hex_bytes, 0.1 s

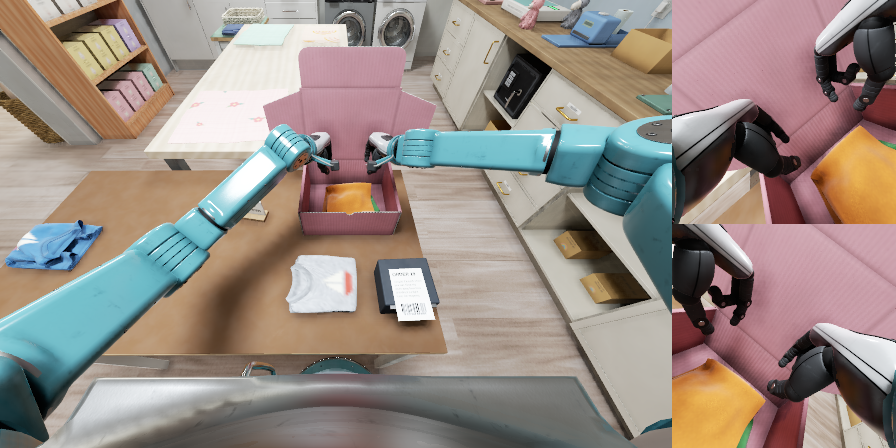R 94 422 514, -20 95 24, -16 -28 95, 14, tips 15 26 124, 15 67 125, 6 43 74. L -23 422 513, 20 95 24, -15 27 -95, 15, tips 15 -26 124, 15 -68 125, 7 -44 74. Base. Head 0 54. Camera 1365, 0 81 58, 100 0 0

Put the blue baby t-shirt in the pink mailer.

8057EF7F38017F87E0D678007DA80080182C8008008008007F57FE7EF81180080FD5F8018278008017D8800800800800800800800800800
